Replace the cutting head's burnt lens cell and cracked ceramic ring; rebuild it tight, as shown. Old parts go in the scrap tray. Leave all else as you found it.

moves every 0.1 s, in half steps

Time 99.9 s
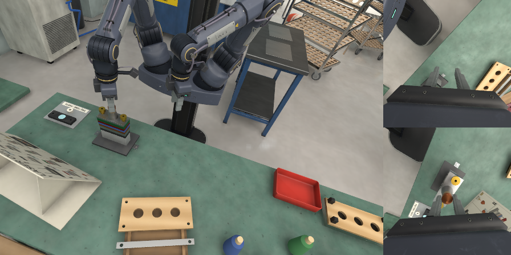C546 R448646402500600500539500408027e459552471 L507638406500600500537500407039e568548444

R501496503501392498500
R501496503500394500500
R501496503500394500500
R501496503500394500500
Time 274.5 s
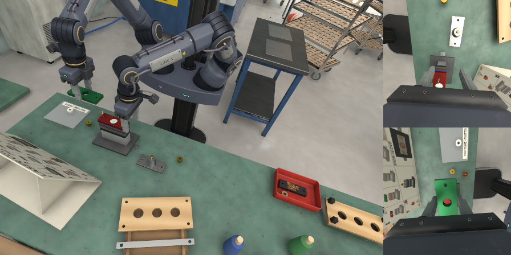C546 R428640407500600500531500595048e431556481 L471655387500600501468501405062e535571425

R603512476 L578540449
R597520479 L578548449500502500500
R580532483 L575552454
R557536488 L564558460
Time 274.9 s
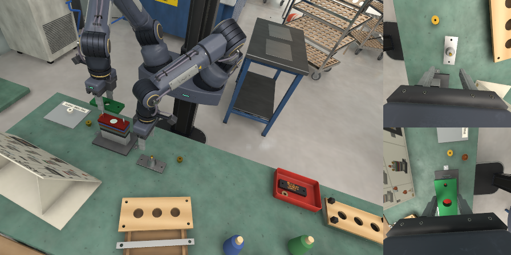C546 R444645403500600500531500595048e435556476 L485664377500600501467501406062e541572420

R529536494 L553564467
R509524501 L533560480
R501510503 L514544492
L503526499
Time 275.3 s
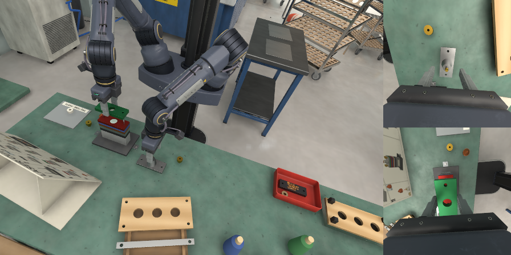C546 R446650402500600500531500595048e436558473 L490676373500600501467501406062e544577416

L503512502
L502502501
hold
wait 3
R499498502 L499498502
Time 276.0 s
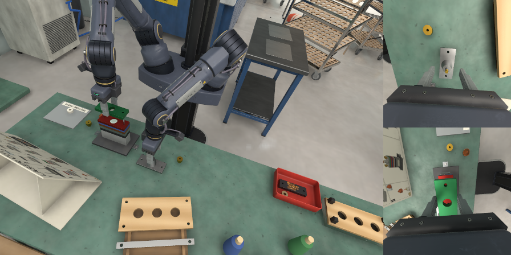C546 R446650402500600500531500595048e436558473 L490677373500600501467501406062e543578415

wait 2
L501498503
hold
R501498503 L501500503
R503506502 L501516503
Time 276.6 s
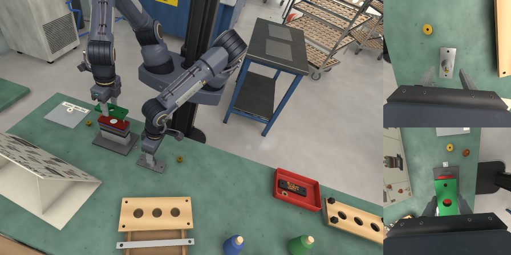C546 R446650402500600500531500595048e436558473 L490677373500600501467501406062e543578416

R503514502 L501538503
R503518502 L502560504
R502518501 L502568501e491542480
R502520501 L501558503e493538481
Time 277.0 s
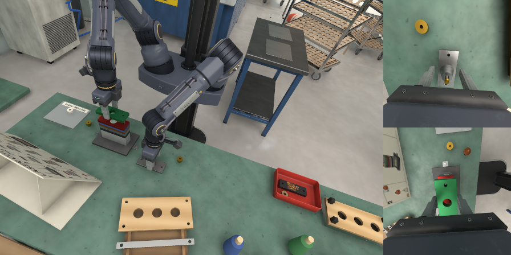C546 R446654402500600500531500595048e435559472 L490690374500600501467501406062e541584413

R501522503 L501534503
R501520503 L501514503
R501514503 L502504501
hold
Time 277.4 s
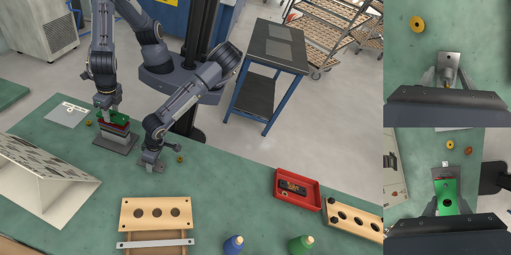C546 R446658402500600500531500595048e435560470 L490693374500600501467501406062e541587411

hold
hold
L501498503498500499460
L501498503498500499460
L501498503499500502460
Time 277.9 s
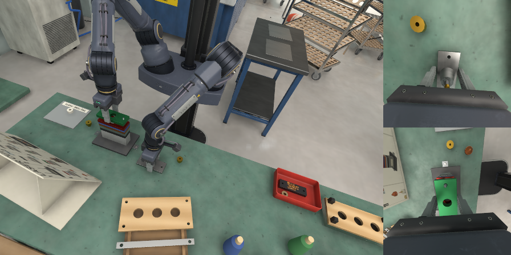C546 R446658402500600500531500595048e435560470 L490693374500600500467500406050e540587411

L502498501499500502460
L502498501500500500490
L502498501500500500490
R501504503 L502490501500500500490
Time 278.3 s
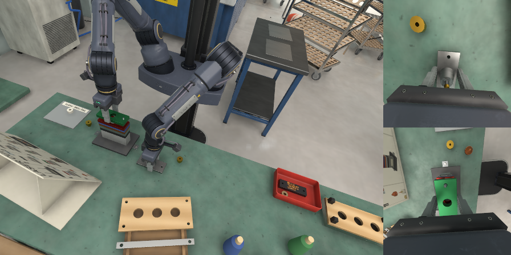C546 R446658402500600500531500595048e435560470 L490693374500600500467500406050e540587411

R501516503 L502478501
R501520503 L503454502
R501516503 L509428505
R501508503 L515408507
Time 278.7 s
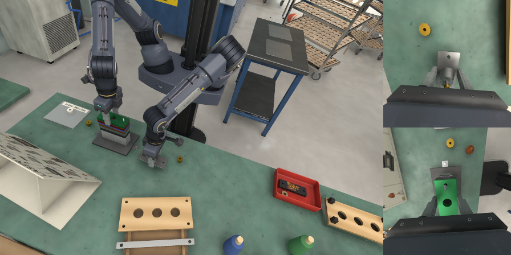C546 R446662402500600500531500595048e435562468 L492683374500600500467500406050e543582413

L519400507
L521396508
L523400509
L523400509500498500500
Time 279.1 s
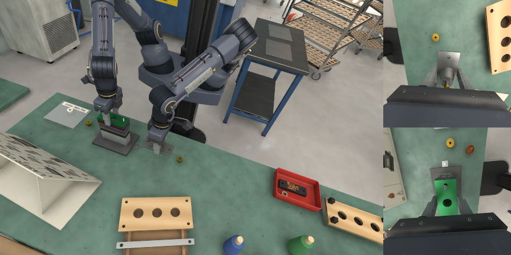C546 R446662402500600500531500595048e435562468 L496662375500600500467500406050e550570419

L525400508
L525402508
L524406507
L519426507
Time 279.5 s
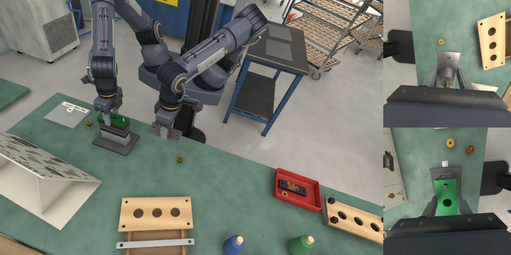C546 R446662402500600500531500595048e435562468 L501643377500600500468500405050e556562426

L515450507
L510474506
hold
hold
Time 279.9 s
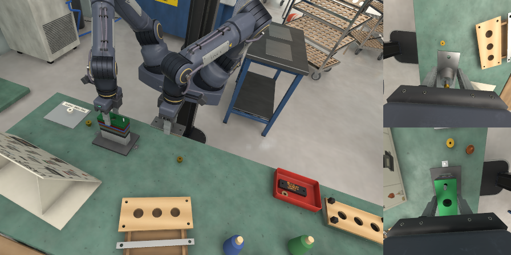C546 R446662402500600500531500595048e435562468 L503639377500600500468500405050e559559429

hold
hold
R501500503500500500512
hold
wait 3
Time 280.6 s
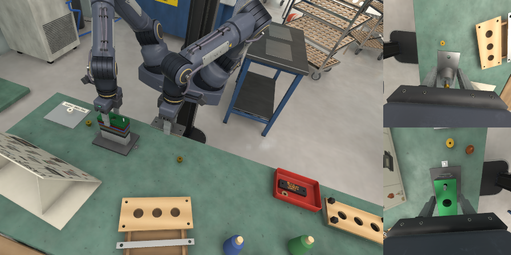C546 R446663403500600500531500595060e435562468 L503639377501600500468500405050e558559429

R502500501
R502496501
R502478501
R500456500
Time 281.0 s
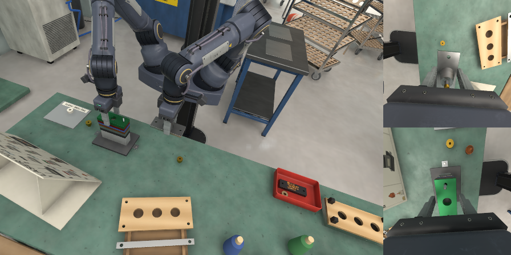C546 R446660402500600500531500595060e435561469 L503639377501600500468500405050e558559429

R499438502
R497434505500494500500
R477448514500484500500
R454474526500476500500
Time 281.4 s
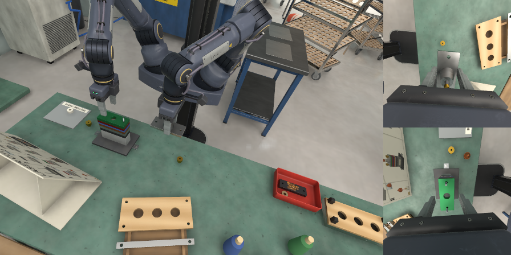C546 R443649404500600500524500597060e434557474 L503639377500600500468500405050e558559429

R435504538500468500500
R424524545500460500500
R421538545500458500500
R423548542500458500500
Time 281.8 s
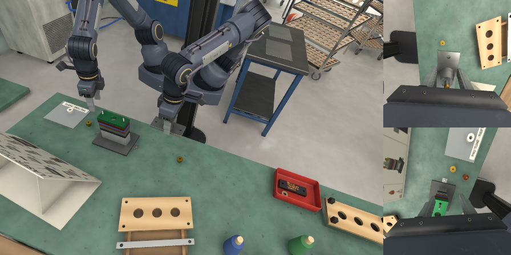C546 R427654413500600500496500600060e427558481 L503639377500600500468500405050e558559429

R429560539500458500500
R441568535500458500500
R456576527499460502500
R472576518499464502500
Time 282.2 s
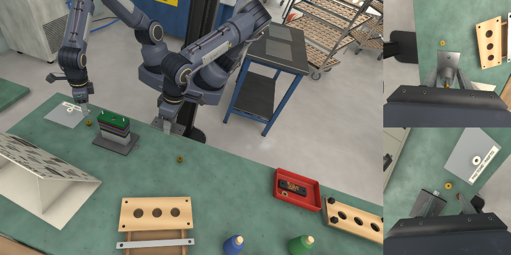C546 R415670419500600500466500594060e419563482 L502639377501600500468500405050e558559429

R487562511500476500500
R495540504
R501518503
hold
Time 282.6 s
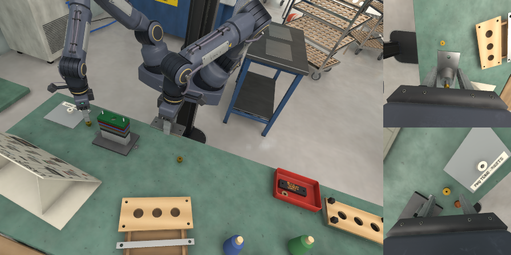C546 R414678419501600500460500591060e416568479 L502639377501600500468500405050e558559429

R502498501
hold
R502498501499500502472
hold
R502498501500500500500
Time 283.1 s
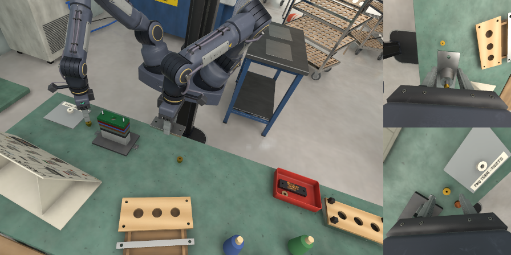C546 R414677419500600500460500592054e416567479 L502639377501600500468500405050e558559429

hold
hold
hold
R501500503
R502512501
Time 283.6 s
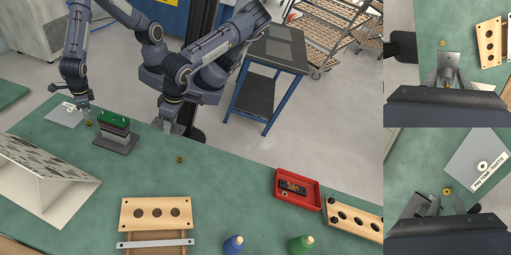C546 R414678419500600500460500592032e416568479 L502639377501600500468500405050e558559429

R502528501
R502544501
R502552501
R502544501
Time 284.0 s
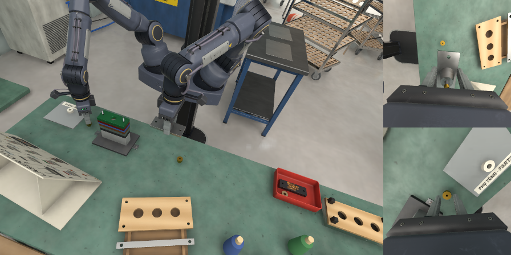C546 R414686419500600500460500591032e414572475 L502639377501600500468500405050e558559429

R501526503
R501512503
hold
hold
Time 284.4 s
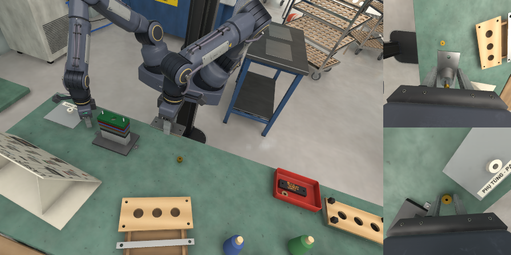C546 R414690419500600500460500592032e414574473 L502639377501600500468500405050e558559429

hold
R502498501500500500468
hold
hold
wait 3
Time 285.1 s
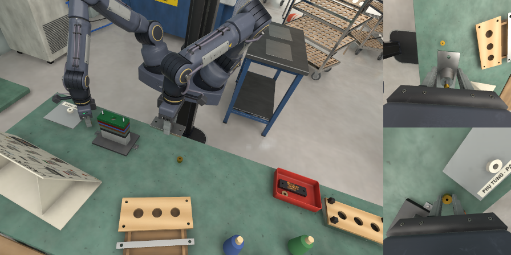C546 R414690419500600500460500592024e414575473 L502639377501600500468500405050e558559429

R502490501 L491494506
R502476501 L472494516
R497454505500498500500 L446494528
R487430511500494500500 L422494536
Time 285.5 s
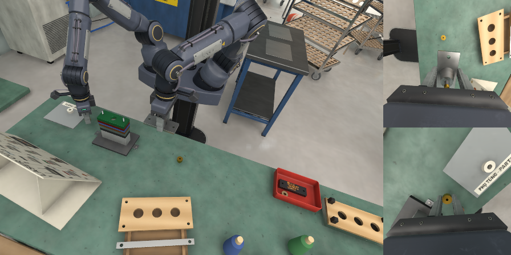C546 R413684419500600500459500591024e414572476 L494638381501600500468500405050e555559429

R477412514500490500500 L407494544
R471404517500486500500 L404496547
R467404520500486500500 L406500546
R467402520500486500500 L406502546501500503500
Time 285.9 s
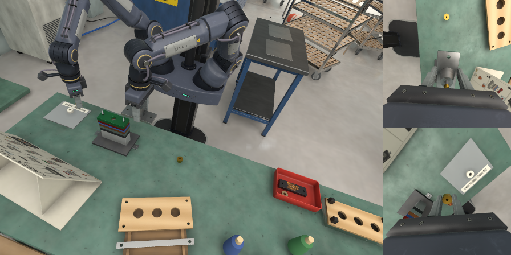C546 R407664423500600500450500587024e416563487 L474639390501600500468500405050e541563429

R464400520500488500500 L406506546
R463402522500488500500 L407510544
R463410522500488500500 L415518539
R464418520502488501500 L427528535
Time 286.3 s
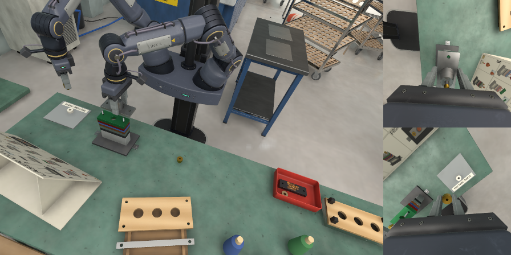C546 R398644427500600500443500582024e418557497 L454643399500600500468500405050e526569431

R471440517502490501500 L452534525
R480470514500494500500 L478534513
R490492508 L498522503
R498498503500498500500
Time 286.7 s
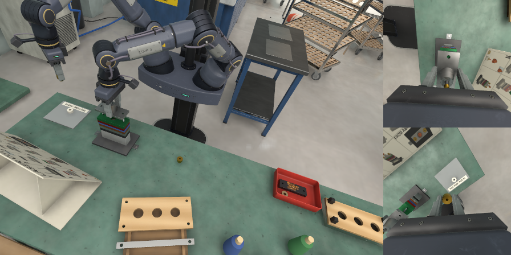C546 R394638429500600500439500579024e419556500 L449650401500600500468500405050e520573431

L504498500
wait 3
L503494502
hold
L504494500
hold
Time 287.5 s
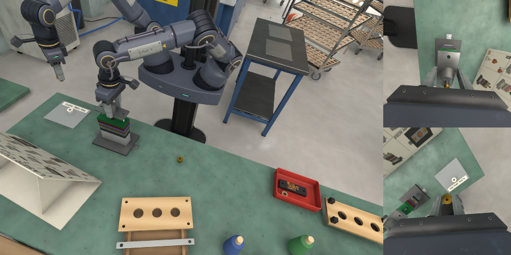C546 R394639429500600500439500579024e419556500 L450650401500600500468500405050e520573431

hold
hold
R503498502 L501504503
L500512504
L501516503
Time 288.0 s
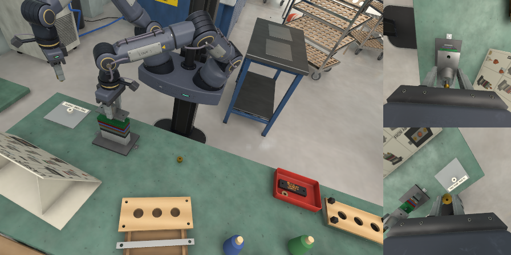C546 R394639429500600500439500579024e419556500 L449652401500600500468500405050e520574431

R503496502 L502514501
L503520502
L503526502
L503524502
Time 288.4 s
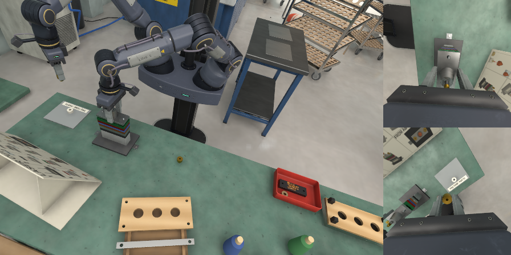C546 R394639429500600500439500579024e419556500 L449658401500600500468500405050e519576430

L502512501
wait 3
L503502502500500500512
hold
hold
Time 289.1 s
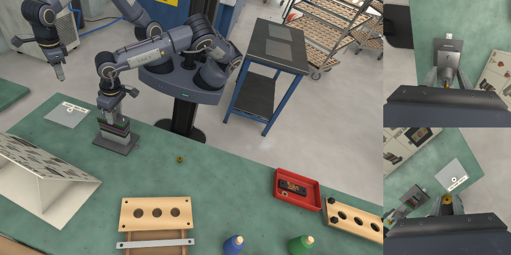C546 R394639429500600500439500579024e419556500 L449659401500600500468500405050e519576430

hold
hold
hold
L502486501
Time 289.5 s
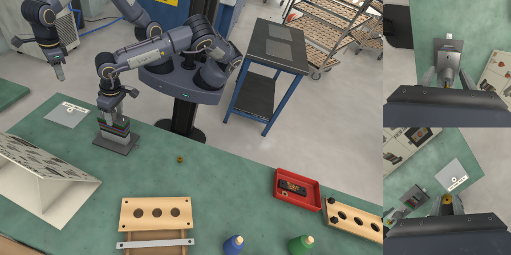C546 R394639429500600500439500579024e419556500 L449659401500600500468500405062e519576430

L502464501
L502438501
L503420502
R515496495500494500500 L510420499500490500500
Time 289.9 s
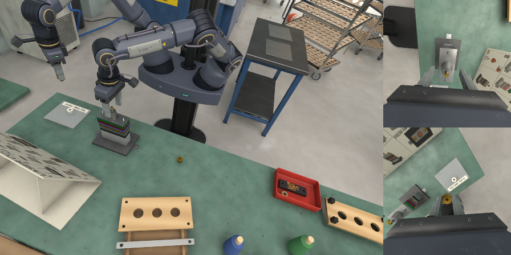C546 R394639429500600500439500579024e419556500 L449646401500600500469500405062e520573432

R534494483500484500500 L521442496500472500500
R559494468500468500500 L542470488500446500500
R581492456500454500500 L568496481500422500500
R594492450500448500500 L586512475500404500500
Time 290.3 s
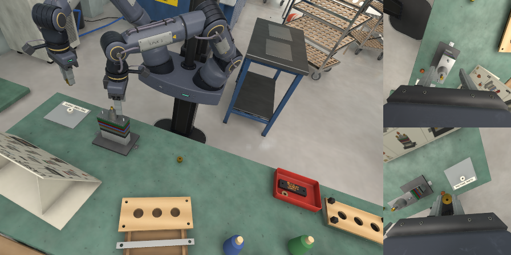C546 R408638422501600500420500561024e420556497 L459641398500600500513500401062e526566433

R599494446500446500500 L591522474500396500500
R598500447500444500500 L588528474500396500500
R595506448498446499500 L585530477500398500500e539482501
R589516451498448499500 L585532477500398500500e534486502
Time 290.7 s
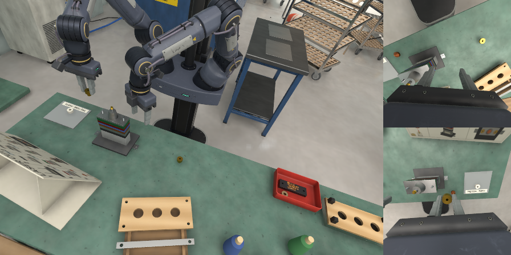C546 R428639410500600500403500524024e421559487 L478648392500600500578500437062e536560435

R577528458500452500500 L583534476500398500500
R555536471500464500500 L582536477500398500500
R529536487498478499500 L583538476500396500500
R510526499 L582540477500396500500
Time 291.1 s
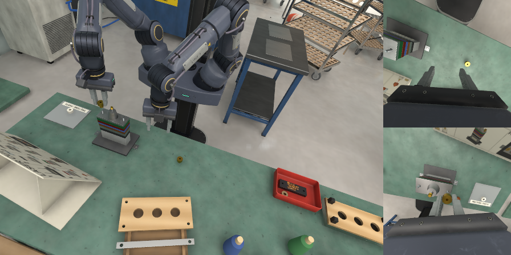C546 R437646405501600500400501502024e422563478 L497657386500600500599500517062e542557436

R501512503 L580542476500396500500
R502502501499500502500 L579546478500396500500
L575548478500398500500
R501498503 L568552481500402500500
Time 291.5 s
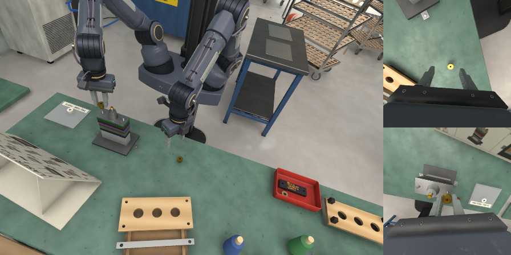C546 R437647405500600500400500501024e422564478 L511666382500600500567500574062e542557435

L559556484500406500500
L538554491500430500500
L518544497500464500500
L506528501
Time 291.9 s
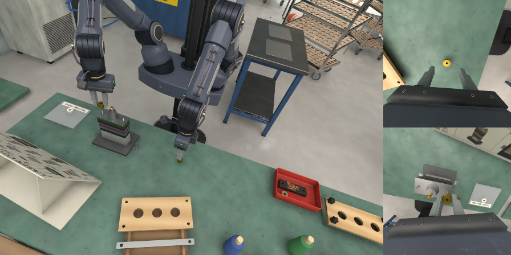C546 R437647405500600500400500502024e422563478 L517677380500600500531500595062e539562432

L501512503
hold
hold
R502498501
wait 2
L499498502
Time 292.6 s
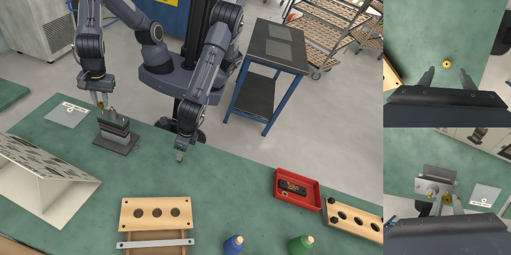C546 R437647405500600500400500502024e422563478 L517677380500600500532500595062e538562431

R499498502
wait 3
L502498501500500500470
hold
hold
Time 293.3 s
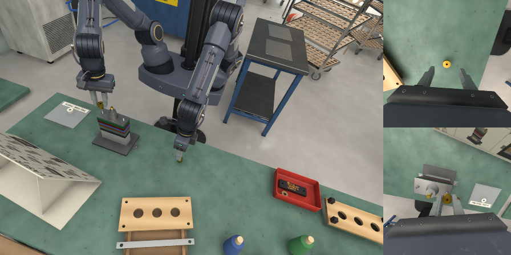C546 R437647405500600500400500502024e422564478 L517677380500600500532500595062e538562431

hold
hold
hold
hold
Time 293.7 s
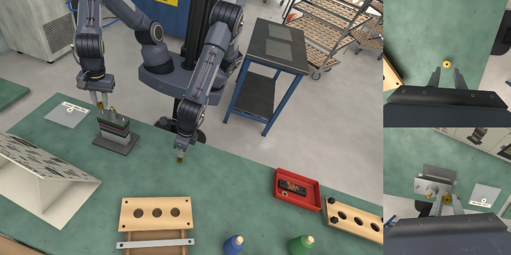C546 R437647405500600500400500502024e422564478 L517677380500600500532500595032e538562431

hold
R503504502 L499506502
R502512504 L497520501
R502518504 L498536499
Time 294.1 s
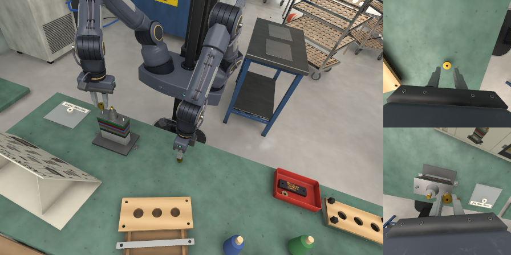C546 R437649405500600500400500502024e422564478 L517680380500600500532500595032e538564430

R501518503 L502550501
R501516503 L502550504
R501516503 L502538504
R502512501 L502520501
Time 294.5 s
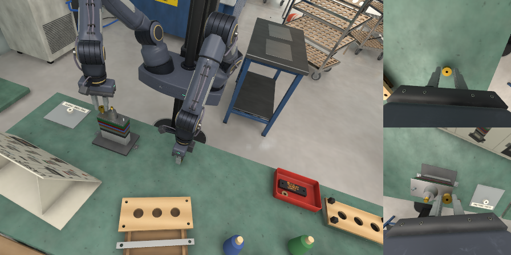C546 R437653405500600500400500502024e421565477 L517690380500600500532500595032e535569426

R502506501
hold
hold
L501498503500500500468
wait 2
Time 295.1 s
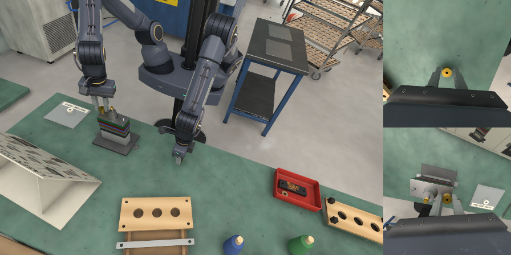C546 R437653405500600500400500502024e421565477 L517690380500600500532500595026e535570425

hold
hold
hold
R502502501500524500500 L500492500
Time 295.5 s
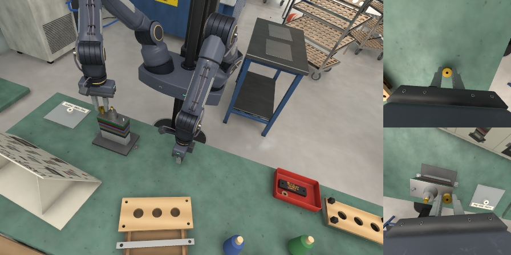C546 R437653405500600500400500503024e421565477 L517690380500600500532500595023e535570425

R502502501500566500500 L500480500
R502502501500598500500 L497454501498488499500
R502502501500610500500 L491424504500468500500
R502502501500614500500 L481402507500454500500
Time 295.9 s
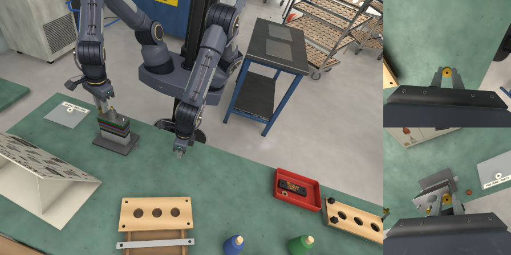C546 R437653405500600500425500566024e425563476 L515678380500600500518500598023e535565430

R502502501500612500500 L478394510500446500500
R502502501500614500500 L475388510500442500500
R502502501500614500500 L475390510501444498500
R502502501500612500500 L474392508501446498500
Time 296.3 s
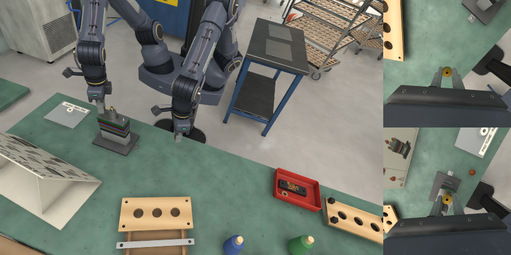C546 R437653405500600500498500600024e430560475 L510655382500600500476500597023e534555443

R502502501500612500500 L473394509500446500500
R502502501500612500500 L478414510500454500500
R502502501500614500500 L482442506500466500500
R502502501500612500500 L491470504500482500500
